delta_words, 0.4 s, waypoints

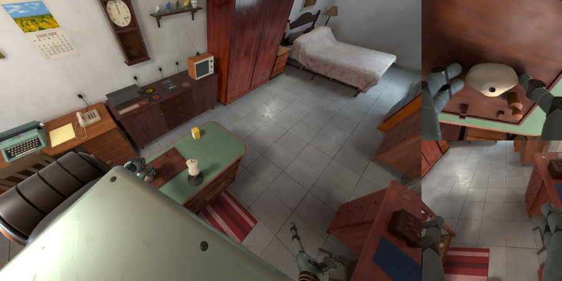R 376 662 29, 58 50 64, 73 3 -68, 126, tips 0 -75 146, 12 74 147, -12 74 147. L -444 916 403, -12 99 9, -58 0 -81, 76, tips 0 46 146, 12 -48 147, -12 -46 147. Base. Head 30 52. Camera 941, -1 78 62, 100 1 0

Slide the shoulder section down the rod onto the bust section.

R right 0 L near 1 tipaway 0 close 9t500498500i500505500m500508500 B500500500
